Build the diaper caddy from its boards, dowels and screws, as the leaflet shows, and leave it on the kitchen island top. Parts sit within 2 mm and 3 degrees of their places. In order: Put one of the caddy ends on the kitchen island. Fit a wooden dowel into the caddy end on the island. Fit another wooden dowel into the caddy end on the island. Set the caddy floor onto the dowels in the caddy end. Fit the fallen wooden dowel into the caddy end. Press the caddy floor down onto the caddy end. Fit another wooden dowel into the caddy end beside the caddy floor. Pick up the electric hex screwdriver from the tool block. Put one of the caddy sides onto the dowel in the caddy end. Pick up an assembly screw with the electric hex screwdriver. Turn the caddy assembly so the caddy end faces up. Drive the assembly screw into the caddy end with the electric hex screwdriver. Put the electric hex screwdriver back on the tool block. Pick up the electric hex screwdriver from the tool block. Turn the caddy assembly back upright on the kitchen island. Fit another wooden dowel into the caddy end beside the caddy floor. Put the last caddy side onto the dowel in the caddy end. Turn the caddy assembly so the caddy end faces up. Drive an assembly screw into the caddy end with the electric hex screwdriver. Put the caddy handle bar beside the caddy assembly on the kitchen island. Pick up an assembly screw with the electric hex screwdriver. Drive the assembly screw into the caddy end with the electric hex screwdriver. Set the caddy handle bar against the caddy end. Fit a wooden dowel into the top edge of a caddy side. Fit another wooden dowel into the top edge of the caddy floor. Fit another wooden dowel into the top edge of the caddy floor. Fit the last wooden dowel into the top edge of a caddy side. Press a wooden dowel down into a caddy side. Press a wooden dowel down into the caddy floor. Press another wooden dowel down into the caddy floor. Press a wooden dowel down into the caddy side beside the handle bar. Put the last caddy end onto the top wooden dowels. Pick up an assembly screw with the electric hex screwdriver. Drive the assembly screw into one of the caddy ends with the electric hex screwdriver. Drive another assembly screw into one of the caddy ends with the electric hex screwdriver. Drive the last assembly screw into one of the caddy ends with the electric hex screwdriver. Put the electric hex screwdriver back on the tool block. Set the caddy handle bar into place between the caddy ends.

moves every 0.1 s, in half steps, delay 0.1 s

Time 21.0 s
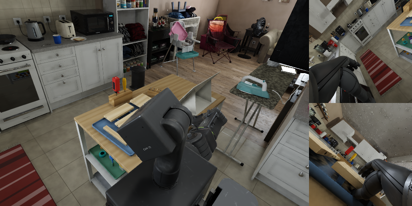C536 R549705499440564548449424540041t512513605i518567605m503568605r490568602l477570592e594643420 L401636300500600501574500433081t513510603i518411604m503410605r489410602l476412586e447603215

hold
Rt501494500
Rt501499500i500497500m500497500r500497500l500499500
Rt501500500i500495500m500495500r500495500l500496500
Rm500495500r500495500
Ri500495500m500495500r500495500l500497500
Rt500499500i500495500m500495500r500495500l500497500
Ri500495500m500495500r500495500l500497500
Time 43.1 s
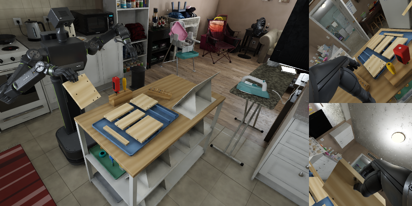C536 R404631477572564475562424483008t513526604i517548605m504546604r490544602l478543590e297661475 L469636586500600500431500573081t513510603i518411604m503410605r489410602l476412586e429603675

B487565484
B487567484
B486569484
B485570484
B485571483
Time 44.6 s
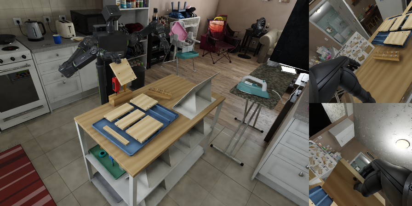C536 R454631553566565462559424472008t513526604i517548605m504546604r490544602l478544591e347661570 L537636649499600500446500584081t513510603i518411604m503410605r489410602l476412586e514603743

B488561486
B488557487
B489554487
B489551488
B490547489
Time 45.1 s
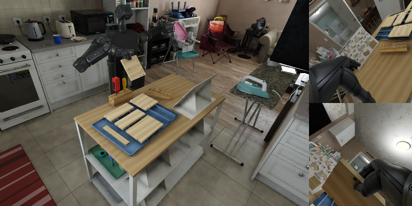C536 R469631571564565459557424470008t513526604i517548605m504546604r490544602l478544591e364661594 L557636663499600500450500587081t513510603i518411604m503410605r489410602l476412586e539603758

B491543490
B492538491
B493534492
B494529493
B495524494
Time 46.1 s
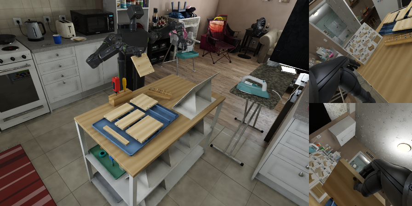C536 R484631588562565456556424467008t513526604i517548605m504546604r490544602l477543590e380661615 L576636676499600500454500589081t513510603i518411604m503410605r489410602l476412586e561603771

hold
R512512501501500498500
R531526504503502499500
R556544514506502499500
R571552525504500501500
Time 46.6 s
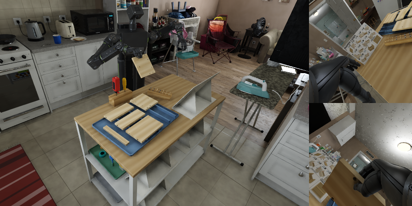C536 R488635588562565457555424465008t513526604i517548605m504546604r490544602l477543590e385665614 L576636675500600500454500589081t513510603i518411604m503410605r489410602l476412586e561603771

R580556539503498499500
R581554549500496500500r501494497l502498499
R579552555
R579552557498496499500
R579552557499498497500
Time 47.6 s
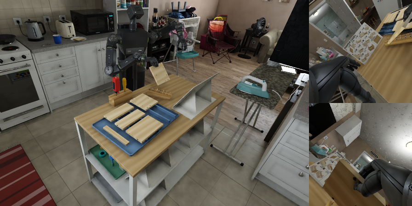C536 R523659608563566459556425465008t513526604i517548605m504546604r490544602l478543590e418687627 L576636675500600500454500589081t513510603i518411604m503410605r489410602l476412586e561603771

R571562556496502499500
R562570555
R542584541496500499500
R519594528498502499500
R494600523500510500500e479538568
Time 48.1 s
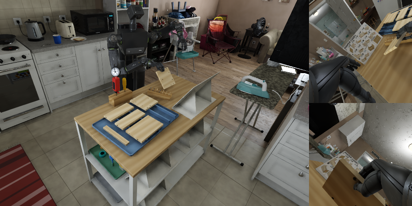C536 R536676618562565456555424466008t513526604i517548605m504546604r490544602l478543590e426695640 L576636676499600500454500589081t513510603i518411604m503410605r489410602l476412586e561603771

R476596527504518501500e476540581
R470576530506524499500e482536582
R471552528506524499500
R480530518t503541476r500494497l500499500
R490516508504510501500i499480489m500491495
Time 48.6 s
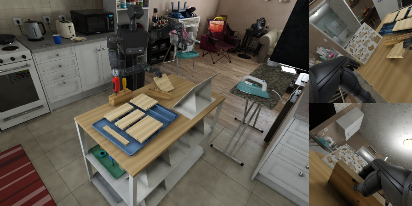C536 R531691623556566450550425457008t511524604i518546604m504546603r490544602l478543590e422702655 L576636676499600499454500589081t513510603i518411604m503410605r489410602l476412586e561603771

R494506501
R496502499502502501500t505543475i499481491r501495498
hold
Rt503536483i500486493m500494497r501496498
R497502501503500502500t500513497i500495498m500498499r500498499
R496506502505500503500t500499500i501500500m500501500r499500500l500501500
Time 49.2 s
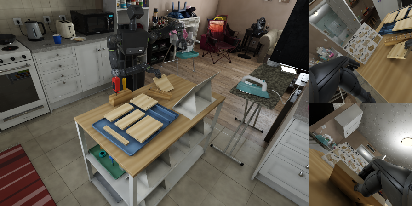C536 R531692623555566450549425456009t510524604i516546604m504546603r489545601l477543590e422702657 L576636676499600500454500589081t513510603i518411604m503410605r489410602l476412586e561603771

R495510504507500505500t501499500i501501500r500501500
R493516507507500507500t500499499i500502500m500502500r500503500l500503500
R490524508509500511500t500500499i500503500m500503500r500503500l500503500
R488530511511500512500t500497499i500507500m500507501r500508500l498508501
R488538511513500514500t501493500i501513501m500513502r500512500l499514502
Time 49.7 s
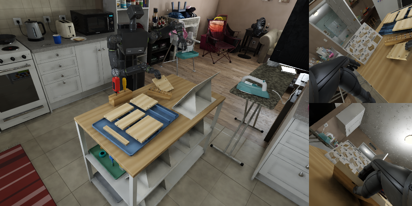C536 R530696625552572453553430452016t511520604i517548604m504548603r489548601l477546590e421702657 L576636676499600500454500589081t513510603i518411604m503410605r489410602l476412586e561603771

R485542511514500515500t502489500i501516501m500516502r501515501l499519502
R486544510514500515500t502490500m500513501r501512501l500515501
R489540509514500515500t502494500i500507501r501510501l501511499
R489538509511500512500i500503500
R488534511509500511500t501502500r500503500
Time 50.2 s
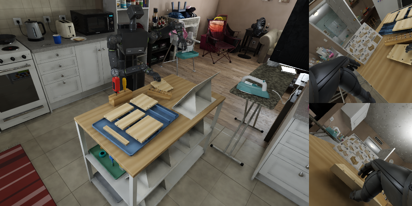C536 R527705627544581461560441445047t513506604i517566606m504566605r490565602l476567592e420703658 L576636676499600500454500589081t513510603i518411604m503410605r489410602l476412586e561603771

R483524515t501504500e489500502
R479510517t500505500
R477504518t500502500
R475498522
R465476529t499500500
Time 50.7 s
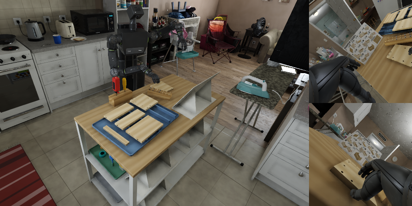C536 R523709630540584463562445444041t514513604i517566605m504566605r490567602l477569591e417703660 L576636676499600500454500589081t513510603i518411604m503410605r489410602l476412586e561603771

R458456536
R465458529
hold
R494492505
hold
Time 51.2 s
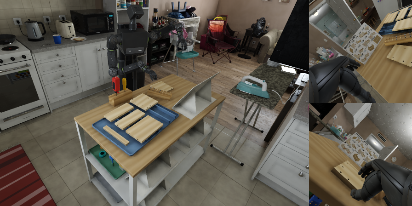C536 R517703635540584463562445444041t513512604i517566605m504566605r490567602l477569591e413704662 L576636676499600500454500589081t513510603i518411604m503410605r489410602l476412586e561603771

hold
hold
hold
R497498501
R497498501
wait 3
Ri500501500
Rt500495501i501506501m500504501r500496499l500499500
Rt500487501i501512501m500511501r500483491l502488499
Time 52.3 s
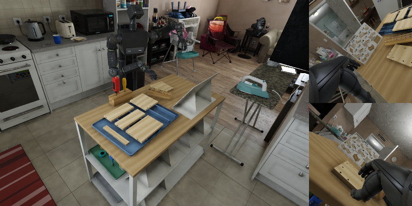C536 R517703635540584463562445444042t513512604i518567605m504566605r490567602l477569591e413704662 L576636676499600500454500589081t513510603i518411604m503410605r489410602l476412586e561603771

Rt500481500i502519500m501518501r501468472l505470487
Rt500482498i502517498m502519499r502471459l505465469
Rr502484466l503476464
Rm501507499r500497479l501493472
Rr500500493l500500488
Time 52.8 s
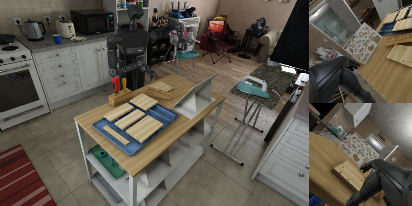C536 R517703635540584463562445444080t513491603i520586605m505588605r492533561l482532559e413704662 L576636676499600500454500589081t513510603i518411604m503410605r489410602l476412586e561603771

Rr500501497l500501495
Rr501500498
hold
Rr500500499l501500499
R498498496502498501500t500508502i500499500m500497500
R503494475503492507500t500514502i500494500m500491500
R506488449507486515500t500516501i500491499m500488500
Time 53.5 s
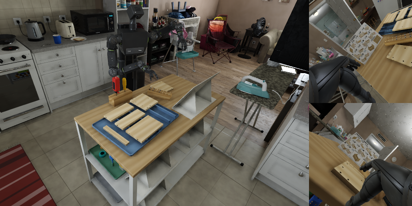C536 R518703635540584464563446444080t513493604i520584606m505588605r492534555l482533551e413703661 L576636676499600500454500589081t513510603i518411604m503410605r489410602l476412586e561603771

R513480411512476525500t500512500i500493499m500488500e526464385
R516474385516468533500t500510500i500492499m500488500e534442356
R519468367520462538500t500512500i500489500m500488500e539420342
R520464363522462539500t500515500i500488500m500488500
R521462361522460539500i500488500m500488500
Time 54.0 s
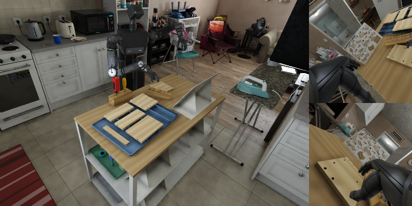C536 R521700615527594480582467454044t513513605i520569605m505569605r492534555l482533550e420691633 L576636675500600500454500589081t513510603i518411604m503410605r489410602l476412586e561603771

R520464366521462536500t500503500i500490500m500489500
R519466382519466533500t500503500i500495500m500495500e555384407
R515472401516472526500t500500499i500499500m500499500e548388424
R510478426511480520500t501513497i500495499m500495498r500500499l500500499e537406443
R505484447508486513500t500501500i500498500m500498500r500500501e529432464
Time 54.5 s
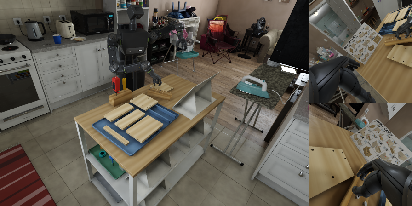C536 R525694590505600498597495474025t513521604i520559605m505559605r492534555l482533550e431668614 L576636675500600500454500589081t513510603i518411604m503410605r489410602l476412586e561603771

R501488471t501509498i500494499m500495499r500500499
Rt499496501i500501500m500501501r500500501
Rt500496501
hold
Rt500497501
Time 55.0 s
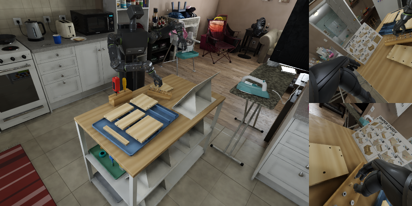C536 R525692585501600501598500479019t513524604i520556605m505556605r492534556l482533550e433664612 L576636676500600500454500589081t513510603i518411604m503410605r489410602l476412586e561603771

hold
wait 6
R499506502499500502500
R501514503
R501526503
R501532503
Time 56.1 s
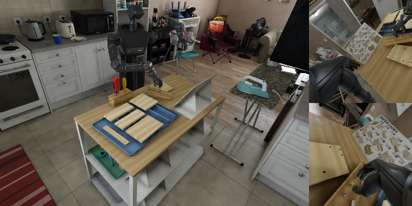C536 R525695585500600500598500479022t513522605i520557605m505556605r492534556l482533550e433665612 L576636676499600500454500589081t513510603i518411604m503410605r489410602l476412586e561603771

R499534504
R498530503
R499522502
R497514501
hold
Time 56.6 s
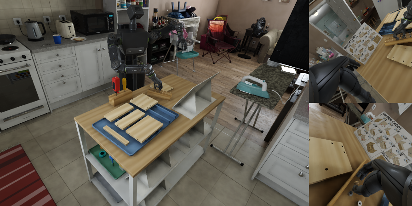C536 R526700585500600500598500479021t513522605i520557605m505555605r492534556l482533550e433667614 L576636676499600500454500589081t513510603i518411604m503410605r489410602l476412586e561603771

hold
Rm500502501
hold
Rm500503501
Rt500504500i500499501m500499501
Rt500506500i500496501m500497501
Ri500496500m500496500
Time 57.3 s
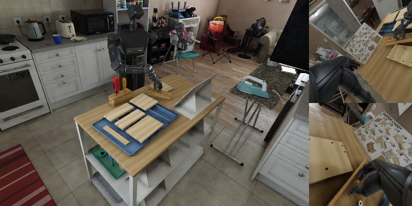C536 R525701585500600500598500479017t513525605i520556606m505553605r492534556l482533550e433667614 L576636676499600500454500589081t513510603i518411604m503410605r489410602l476412586e561603771

Rt500506499i500493499m500495500
Rt500506499i500493499m500495500
Rt500505500i500495500
Ri500496500m500495500
Rt500498500i500496500m500495500
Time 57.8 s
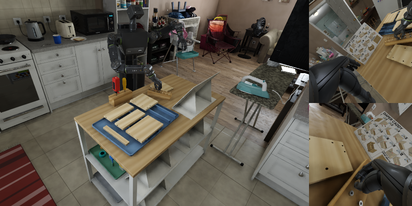C536 R525701585500600500598500479003t513531605i520548605m505547605r492534556l482533550e433667614 L576636676499600500454500589081t513510603i518411604m503410605r489410602l476412586e561603771

Ri500495500m500495500
Ri500495500m500499500
Rt500507498i500500499m500500499r500500499
Rt500509498i499501499m500500499r500500498l500501498
Rm500499499r500500497l500500498
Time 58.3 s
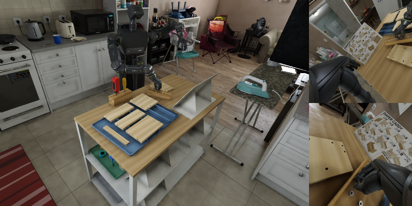C536 R526701585500600500598500479001t513531604i520545605m505544605r492534555l482533549e433667614 L576636676499600500454500589081t513510603i518411604m503410605r489410602l476412586e561603771

R497496501t500505499m500498499
R497492501i500498499r500500498l500500498
R499486502r500501498
R499480502
R497476501e501484491
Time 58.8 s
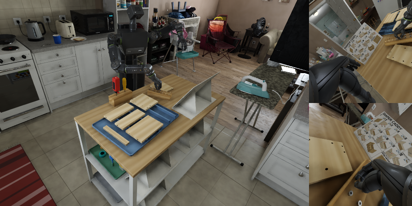C536 R526699585500600500598500479000t513532604i520546605m505544605r492534552l482533546e433667613 L576636675499600500454500589081t513510603i518411604m503410605r489410602l476412586e561603771

R497474501e499480487
R497474501e497476486
R497474501m500497499r500500499e499478487
R497480501e498482492
Rt501504499
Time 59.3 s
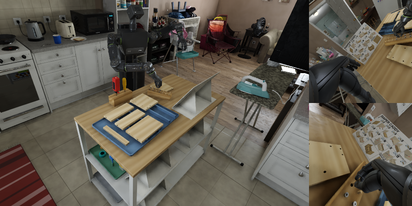C536 R526694585500600500598500479000t513532604i520546605m506544605r492534551l482533546e432662611 L576636676499600500454500589081t513510603i518411604m503410605r489410602l476412586e561603771

hold
hold
R497484501
R499466502i499497500l500501499
R499442502t500505499i499497499
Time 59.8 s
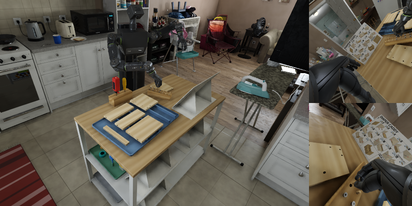C536 R526692585500600500598500479000t514533604i520547605m506543605r492534551l482533546e432661610 L576636675499600500454500589081t513510603i518411604m503410605r489410602l476412586e561603771

R499430502r500501499
R497432501i499496499e504462483
R497446501e500460483
R497468501e497468486
hold
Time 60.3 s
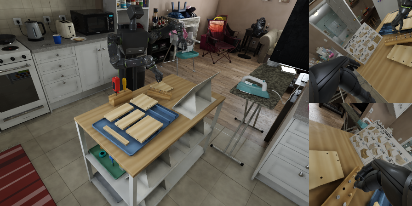C536 R526680585500600500598500479000t514533605i520546606m506543605r492535550l482534545e433654607 L576636676499600500454500589081t513510603i518411604m503410605r489410602l476412586e561603771

hold
hold
hold
B502502504
B507505516
B513509533
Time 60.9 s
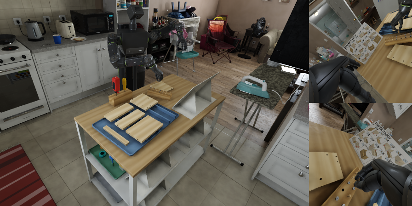C536 R529679586500600500598500480000t514533605i520546606m506543605r492535550l482534545e436653606 L577635677500600500452500588081t513510603i518411604m503410605r489410602l476412586e561603772

B520514549
B525518561
B527520567
B527521568
Rt499505498i499496498 B525519563
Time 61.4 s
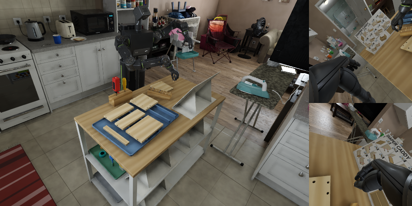C536 R570680600500600500600500502000t514533605i520546606m506543605r492535550l482534545e474653599 L598636699499600500435500576081t513510603i518411604m503410605r489410602l476412586e561603789

B522516554
B516511540
R492498497 B509506523
hold
R491496499
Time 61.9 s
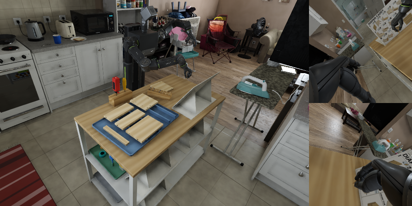C536 R591680612500600500599500514000t513532604i520546605m506543605r492535550l482534545e496653599 L606636714500600499426500567081t513510603i518411604m503410605r489410602l476412586e558603798

hold
hold
hold
hold
hold
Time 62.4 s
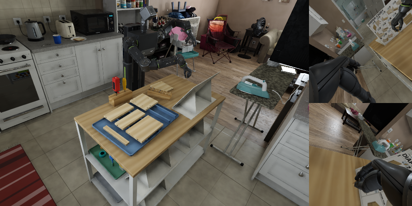C536 R591680611500600500599500514000t513532604i520546605m506543605r492535550l482534545e496653599 L606636714499600499426500567081t513510603i518411604m503410605r489410602l476412586e559603798

hold
hold
hold
hold
R481508504500490500500
R460520509500480500500
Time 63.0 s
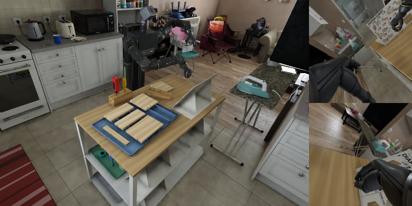C536 R590680612500600500599500515000t513532604i520546605m506543605r492535550l482534545e495653599 L606636714500600499426500567081t513510603i518411604m503410605r489410602l476412586e559603798

R433536512500466500500
R417546515500456500500
R405554517500450500500
R404556519502446501500
R403556521502446501500
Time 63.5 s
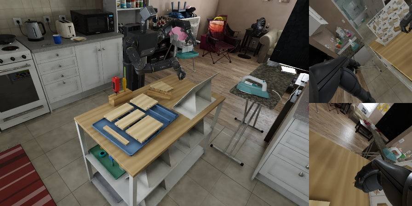C536 R574690615500600499590500544000t513532604i520546605m506543605r492535550l482534545e482661594 L606636714500600499426500567081t513510603i518411604m503410605r489410602l476412586e559603798

R404554519502446501500e432518482
R414548516502454501500e439502480
R428540513502462501500e454498483
R447530510502472501500e468500490
R463520508502480501500
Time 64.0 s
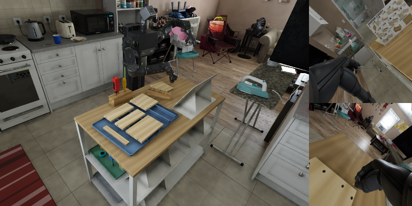C536 R557699618500600499571500570000t513532604i520546605m506543605r492535550l482534545e469663591 L606636714500600499426500567081t513510603i518411604m503410605r489410602l476412586e559603798

R478510504502488501500
hold
hold
R497500501
hold
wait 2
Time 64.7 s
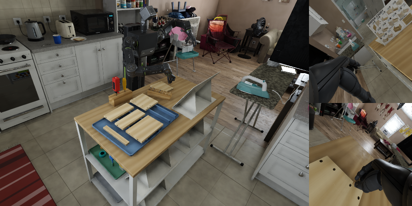C536 R554701619500600500567500574000t513532604i520546605m506543605r492535550l482534545e468663591 L606636714500600499426500567081t513510603i518411604m503410605r489410602l476412586e559603798

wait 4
R494506498502500494500t501505499
R492512497502500490500
R492516497
R494516498502500494500
R497512501
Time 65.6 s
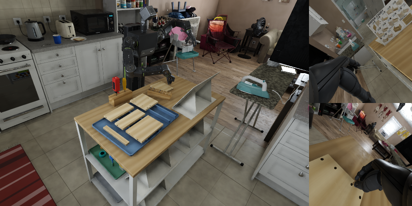C536 R554703619504600501567496574000t513532605i520546605m506543605r492535550l482534545e465665591 L606636714500600499426500567081t513510603i518411604m503410605r489410602l476412586e559603798

R497508501
R499506502
R497504501
R497504501
R497504501
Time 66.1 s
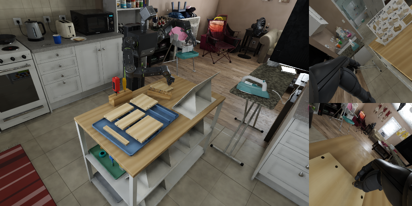C536 R554705619505600501567496574000t513532605i520546605m506543605r492535550l482534545e465666591 L606636714500600499426500567081t513510603i518411604m503410605r489410602l476412586e559603798

hold
hold
hold
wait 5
R497502501
R497504501
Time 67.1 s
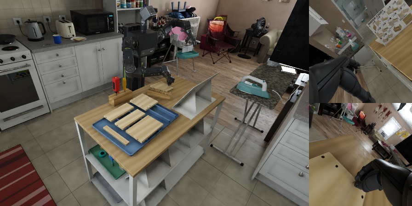C536 R554706619505600501567496574000t513532605i520546605m506543605r492535550l482534545e465666592 L606636714500600499426500567081t513510603i518411604m503410605r489410602l476412586e559603798

R497508501
R497508501
R497508501
hold
hold
